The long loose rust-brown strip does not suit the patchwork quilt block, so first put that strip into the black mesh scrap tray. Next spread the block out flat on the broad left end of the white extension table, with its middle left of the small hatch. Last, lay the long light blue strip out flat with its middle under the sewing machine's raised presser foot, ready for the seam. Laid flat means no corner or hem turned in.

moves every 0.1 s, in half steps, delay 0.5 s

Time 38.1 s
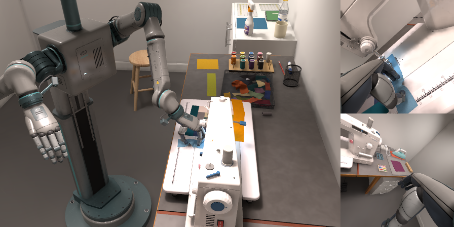C535 R412655431500600500560500420093t515490622i521603619m504605623r487605619l472601598e325650475 L515716501500600501401500513036t516475621i520425623m503422622r487425620l472424607e476607565

Lt499515501i500490499m500492500r500489499
Lt500515501i500492499m500492500l500494498
Lt500516501
Lt500516502i500499500m500495501
Lt500516501i500502500
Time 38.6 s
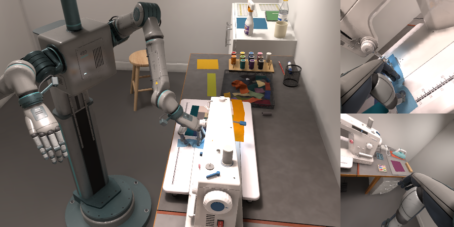C535 R412655431500600500560500420093t515490622i521603619m504605623r487605619l472601598e325650475 L515716501502600500401502513038t516476621i521424624m504423623r487426620l472424607e475606564

Lt500508501i500504500m500500501r500506500l500505501
Lt500500501i500506501m500503500
Lt501493500i500507500m500504499
Lt501493500i500506500m500503500l500502501
Lt501494500i500505500m500503500r500502500l500502501
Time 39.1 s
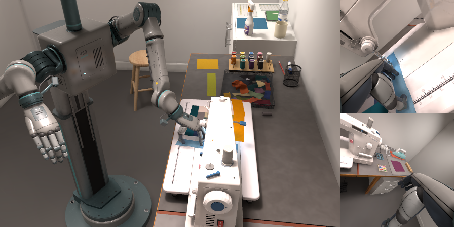C535 R412655431500600500560500420093t515490622i521603619m504605623r487605619l472601598e325650475 L515716501502600500401502513056t515485621i521413623m504416622r487415619l472414605e475606564

Lt501496500m500503500r500504500l500504501
Lt501498500m500504500r500505500l500505501
Lt500498500i500503499m500505500r500506500l500506501
Lr500506500l500505501
Lt500499501m500503501l500504500
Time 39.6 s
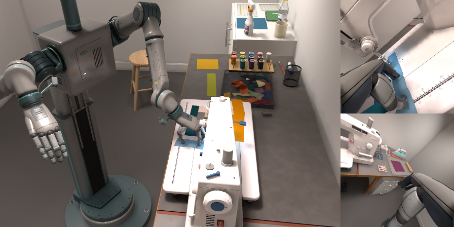C535 R412655431500600500560500420093t515490622i521603619m504605623r487605619l472601598e325650475 L515716501501600500401501513050t515484621i521421623m504419622r487421619l472419606e475606564

Lt500500501i500501500
hold
Lm500501500
L500504503501500504500r500501500l500501500
L500488503502502510500m500501500
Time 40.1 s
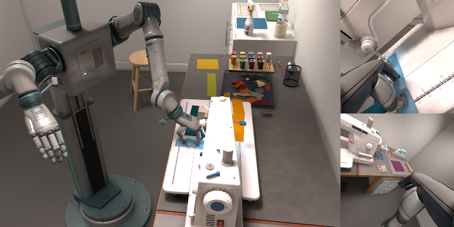C535 R412655431500600500560500420093t515490622i521603619m504605623r487605619l472601598e325650475 L515716501501600500401501513043t515482621i521425623m504423622r487427619l472426608e475606564

L493476501502502513500m500501500
L477472503500500511500t500505500i500492500m500493500r500489501l500488498
L465484505502500510500t500508500i500489500m500489500r501488501l500485498
L462500505502500510500
L472508503501500507500t500504500m500495500r500492499
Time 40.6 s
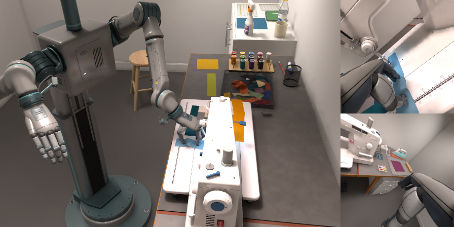C535 R412655431500600500560500420093t515490622i521603619m504605623r487605619l472601598e325650475 L515716501500600500401500513042t515482622i521426623m504425623r487430619l472428607e475606565

hold
hold
hold
L497502503
L482510510500508500500e501496507
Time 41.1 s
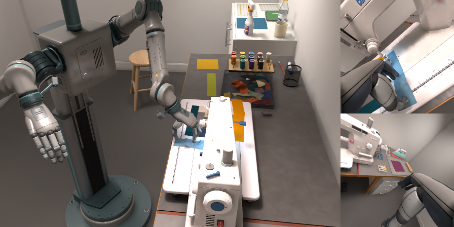C535 R412655431500600500560500420093t515490622i521603619m504605623r487605619l472601598e325650475 L508711502490600501401490514058t515489622i521416623m504416623r488420620l472415606e477602569

L470516519500516500500
L477518514
L493516504
L504514499
L510512498
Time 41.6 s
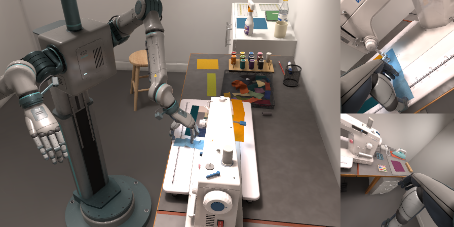C535 R412655431500600500560500420093t515490622i521603619m504605623r487605619l472601598e325650475 L507712502489599502402489514060t515490622i521415623m504415623r487415619l472414605e476602569

L516512498
L521512498m500497501
L524512498m500495501
L524512498m500494502
L524512498i500498500
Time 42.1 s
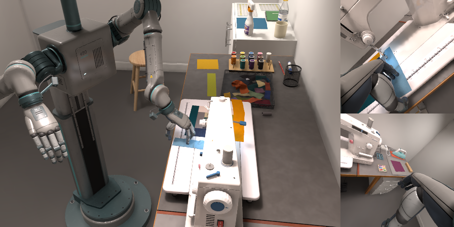C535 R412655431500600500560500420093t515490622i521603619m504605623r487605619l472601598e325650475 L503715505490599502403490521059t515490622i521415623m504416622r487415619l472414605e476602569

L524512498i500497500m500493502
L521512498m500491502
L517512500
Lm500488501
Lm499488501
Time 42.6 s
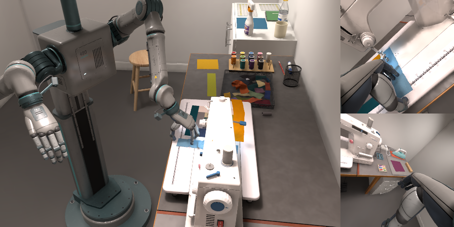C535 R412655431500600500560500420093t515490622i521603619m504605623r487605619l472601598e325650475 L508715504491600502403490521057t515490622i521416623m504418622r487415619l472414605e478603569

Li500501500m499488501
Lm499489501
Lm499489501
hold
Lm500490501
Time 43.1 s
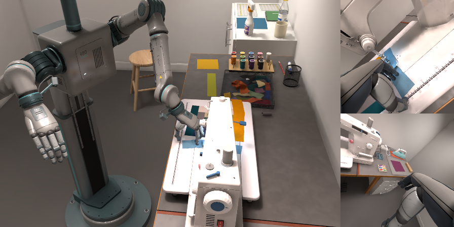C535 R412655431500600500560500420093t515490622i521603619m504605623r487605619l472601598e325650475 L512715503491600502403490521058t515490622i521414623m504419623r487415619l472414605e479605570

hold
hold
L500514503
L496514501
L492514503
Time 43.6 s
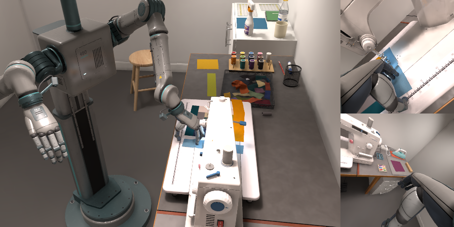C535 R412655431500600500560500420093t515490622i521603619m504605623r487605619l472601598e325650475 L512715503491600502403491521060t515490622i521415623m504415623r487415619l472414605e479605570

L492512503m500493501e509504506
L494500503m500496501
L494486503m500498501
L473470507500500503500m500501501
L439458513500502497500m500506500
L418456523499500493500m500507499e448444508
L417458528497496492500e442446510
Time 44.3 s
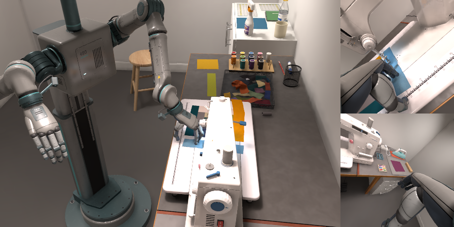C535 R412655431500600500560500420093t515490622i521603619m504605623r487605619l472601598e325650475 L511715504491600502403491521063t515490622i521415623m504409623r487415619l472414605e479604570

L425456533499494493500m500503499e441448517
L434452542500492494500e444450526
L437448544501490496500e447452534
L438448543501490496500e449458537
L456466530501494496500e465474527
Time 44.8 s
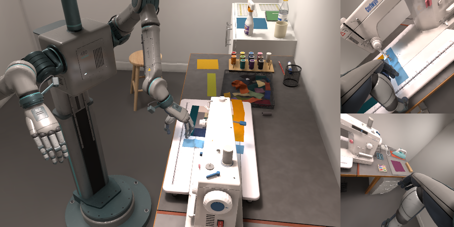C535 R412655431500600500560500420093t515490622i521603619m504605623r487605619l472601598e325650475 L500707507492600502403492521062t515490622i521415623m504412624r487415619l472414605e472595573

L483488511
hold
hold
hold
L497498500
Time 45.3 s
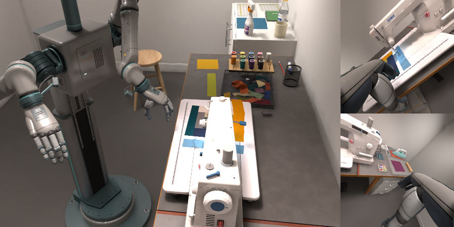C535 R412655431500600500560500420093t515490622i521603619m504605623r487605619l472601598e325650475 L481693517499600500401499514060t515490622i521415623m504415623r487415619l472414605e456581580

hold
hold
hold
hold
hold
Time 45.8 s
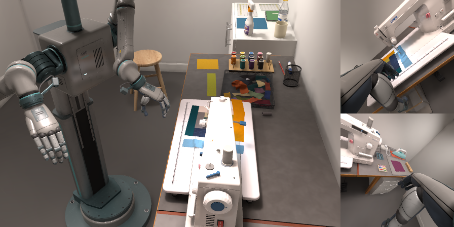C535 R412655431500600500560500420093t515490622i521603619m504605623r487605619l472601598e325650475 L480692519499600501401499513060t515490622i521415623m504415623r487415619l472414605e455580581

L500500500
hold
hold
hold
hold
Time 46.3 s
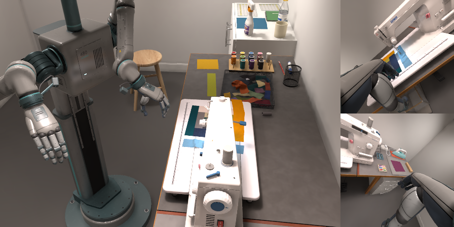C535 R412655431500600500560500420093t515490622i521603619m504605623r487605619l472601598e325650475 L479692519499600501401499513060t515490622i521415623m504415623r487415619l472414605e454580581

hold
hold
hold
hold
hold
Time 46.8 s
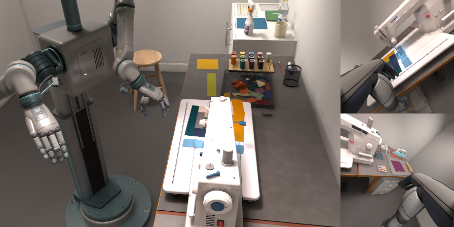C535 R412655431500600500560500420093t515490622i521603619m504605623r487605619l472601598e325650475 L479692519499600501401499513060t515490622i521415623m504415623r487415619l472414605e455580581

done
